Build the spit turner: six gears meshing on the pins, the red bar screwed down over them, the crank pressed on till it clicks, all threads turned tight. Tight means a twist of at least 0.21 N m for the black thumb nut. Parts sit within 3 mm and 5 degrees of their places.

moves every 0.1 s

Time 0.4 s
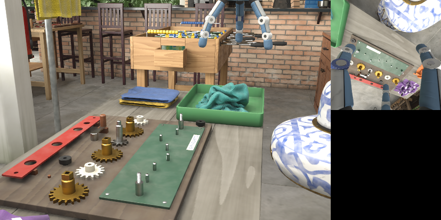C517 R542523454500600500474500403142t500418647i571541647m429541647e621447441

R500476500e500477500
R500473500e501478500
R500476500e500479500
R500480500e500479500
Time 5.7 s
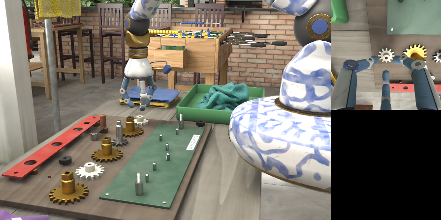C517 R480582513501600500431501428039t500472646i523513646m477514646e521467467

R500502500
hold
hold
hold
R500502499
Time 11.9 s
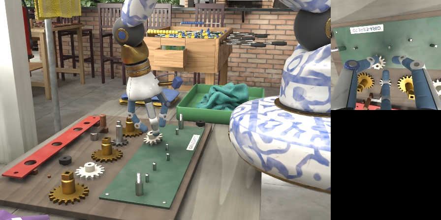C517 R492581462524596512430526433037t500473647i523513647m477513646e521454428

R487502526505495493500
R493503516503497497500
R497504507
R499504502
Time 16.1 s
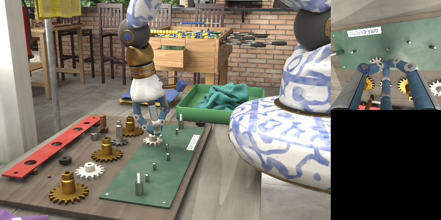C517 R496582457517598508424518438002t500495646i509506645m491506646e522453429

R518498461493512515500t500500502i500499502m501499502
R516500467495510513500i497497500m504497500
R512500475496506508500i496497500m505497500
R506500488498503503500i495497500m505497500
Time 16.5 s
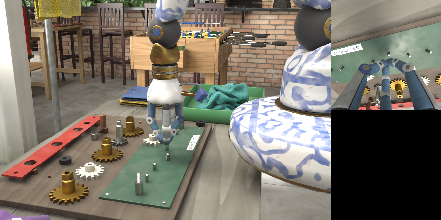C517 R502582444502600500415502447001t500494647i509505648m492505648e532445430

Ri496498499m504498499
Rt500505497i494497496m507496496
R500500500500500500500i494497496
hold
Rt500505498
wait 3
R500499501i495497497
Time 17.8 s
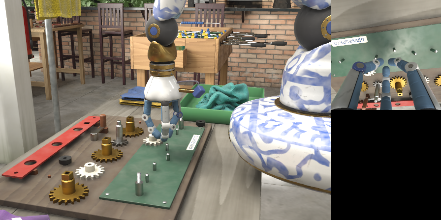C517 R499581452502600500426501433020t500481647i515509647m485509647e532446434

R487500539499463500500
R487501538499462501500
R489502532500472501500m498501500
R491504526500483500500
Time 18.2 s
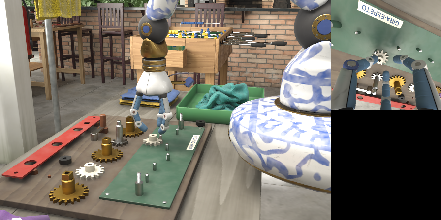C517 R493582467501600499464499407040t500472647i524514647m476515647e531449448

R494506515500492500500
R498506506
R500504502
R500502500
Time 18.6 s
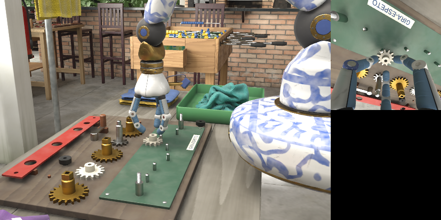C517 R492584469501600499468499405040t500472647i524514647m476515647e529451452

hold
hold
hold
R500503500
R500506500
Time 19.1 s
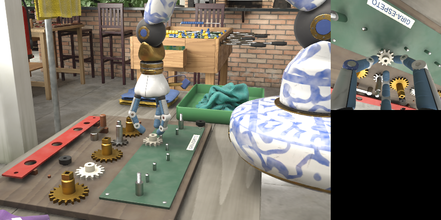C517 R492585469501600499468499405040t500472647i524514647m476514647e529451452

R500510500501500501500
R500512500
R500510500
R500506500
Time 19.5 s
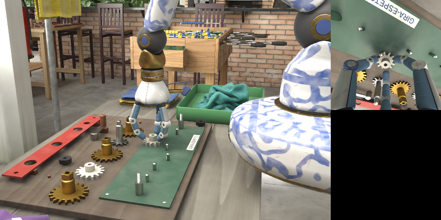C517 R492589469500600500468500405040t500472647i524514647m476514647e526454453

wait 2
R500500500
hold
Rt500503500i498499500m502498500
Rt500505500i496497500m504497500
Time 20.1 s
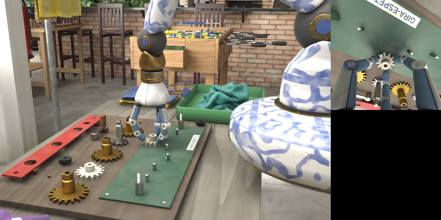C517 R492590469500600500468500405040t500472647i524514647m476514647e526454453

Rt500505500m504497500
Rt500505500i496497500m505497500
Rt500505500i496498500m505497500
Rt500505500i496498500m505497500
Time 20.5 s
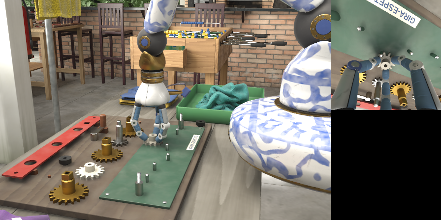C517 R492590469500600500468500405027t500479647i519511647m482511647e526454453

Rt500505500i495498500m505497500
Rt500505500i495498500m505497500
Rt500505500i495497500m505497500
Rt500501499i499499499m502499499
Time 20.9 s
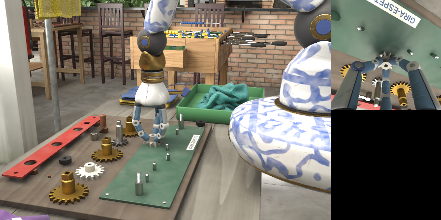C517 R492590469500600500468500405018t500483647i515509647m485509648e526454453

Rt500506497i492495496m509495495
Rt500512494i485492491m515491490
R500499500t500516492i481489488m520488487
R500496500i481490489m519488488
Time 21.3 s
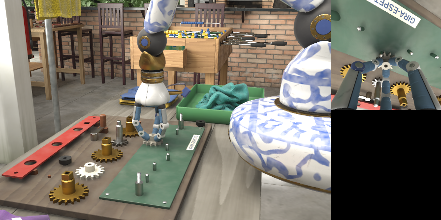C517 R492590469500600500468500405015t500484646i514507646m487508646e526454453

R500492500
R500488500i482491490
R500485500
R500488500
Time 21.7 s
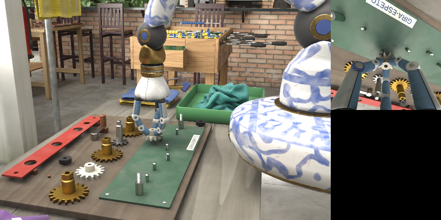C517 R492585469500600500468500405015t500485646i514507646m487508646e529451452

R500492500
hold
hold
R500499500
hold
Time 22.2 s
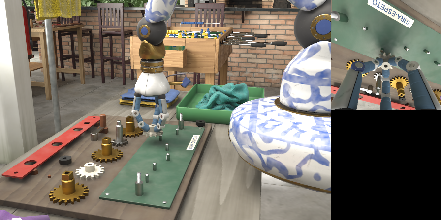C517 R492583469500600500468500405015t500485646i514507646m487508646e530450451

hold
Ri482492490
hold
hold
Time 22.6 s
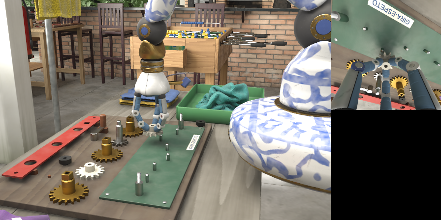C517 R492583469500600500468500405015t500485646i514508646m487508646e530450451

R502498495
R505497487500499500500
R509497474500495500500
R513498463500490500500
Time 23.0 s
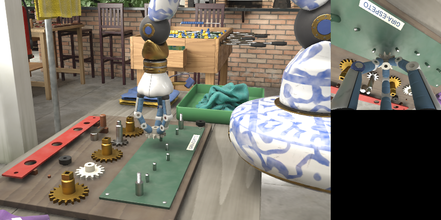C517 R495582461500600500473500404015t500485646i514508646m487508646e531448448

R515499458501488501500
R515500459501488501500
R513500465500490501500
R510501473500494500500
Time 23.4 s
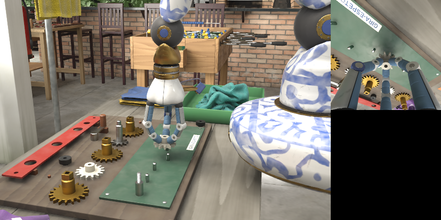C517 R501582445498600501488501401015t500485646i514508646m487508646e534445439

R506503483500497500500i482493490m518487488
R502504491499499500500
hold
R501501500
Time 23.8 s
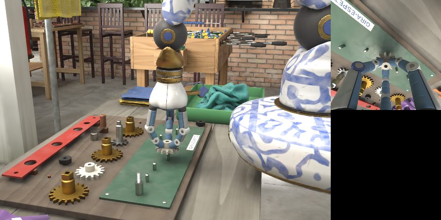C517 R502583442498600501489501401015t500485646i513508646m486507647e533445437

hold
R500500500
hold
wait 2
R500501500501499500500
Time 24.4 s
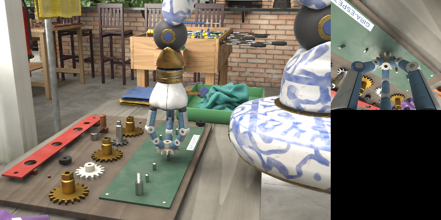C517 R503583442498600501490501401015t500485646i513508646m486507647e533445437

R500502500501498500500
R501504500501496501500
R501505500500496501500i483492491m520489488
R501507500500497500500
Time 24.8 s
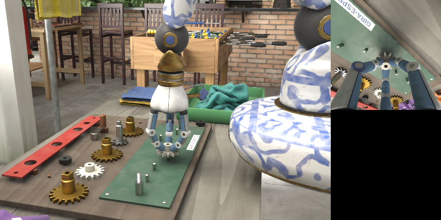C517 R503585442498600501494501400015t500485646i513508646m486508647e532446437

R500509500
R500509500
R500508500
R500507500
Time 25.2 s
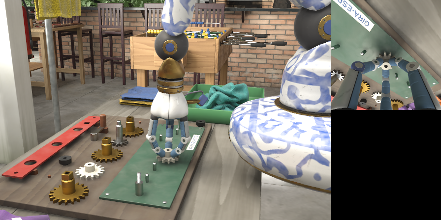C517 R503589442498600502495502400015t500485646i513508646m486508647e528448437

R500504500
hold
R500500500
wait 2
R500500500t500507497i491495496m510494495
Rt500499500i499500500m501500500
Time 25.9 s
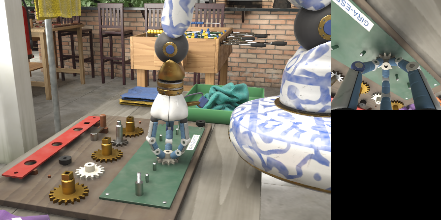C517 R503590442498600502495502400016t500485646i514508646m486508647e528449437

Ri501500500m499500500
Rt500499500i501501500m499501500
Rt500499499i501501499m499501499
Rt500498499i502502499m498501499
Rt500491500i508505500m492505500
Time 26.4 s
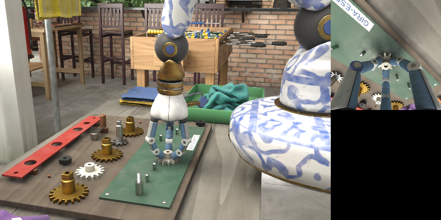C517 R503590442498600502495502400021t500482646i516509646m484509646e527449437

Rt500490500i509505500m492505500
Rt500492501i507503501
hold
hold
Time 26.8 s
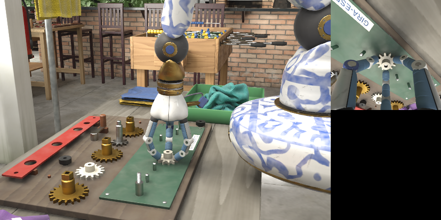C517 R503590442498600502495502400039t500472647i524514646m476514647e527449437

hold
R500497500
R500491500
R493486498500502500500
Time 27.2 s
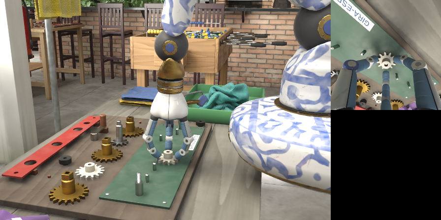C517 R503588442498600502495502400040t500472647i524514647m476514647e529448437

R481483494500504500500e507493487
R467486490500510500500
R456490487500519500500
R449495485499527499500
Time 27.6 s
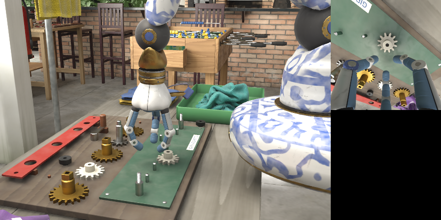C517 R490582438498600502479502402040t500472647i524514647m476514647e529448431

R448498484499532499500
R449500485499532500500
R452501485499528500500
R458503488499520500500
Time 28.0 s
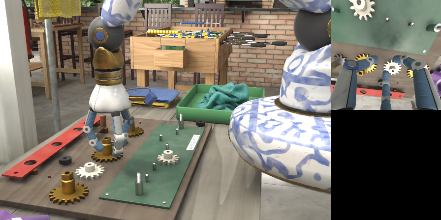C517 R469582431501600501439501421040t500472647i524514647m476514647e519456422

R466504490500511501500
R478505494500505501500
R490507497
R496506499
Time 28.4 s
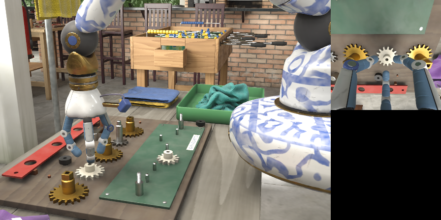C517 R459585427502600500431501428040t500472647i524514647m476514647e514463420

R499503500
hold
hold
hold
hold
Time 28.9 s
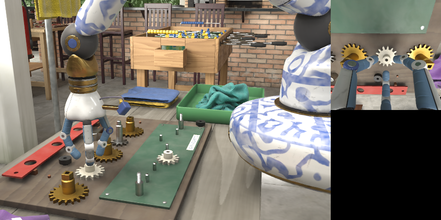C517 R459585427501600500431501428040t500472647i524514647m476514647e514464420

R500503500
R501507499499501500500
R501511499
R501512499
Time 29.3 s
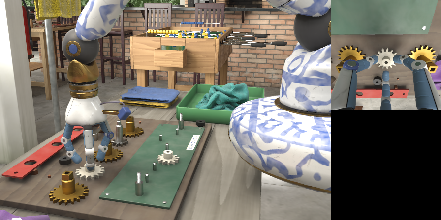C517 R459589427501600499430500428040t500472647i524514647m476514647e513465420

R501510499
R500506499
R500503500
hold
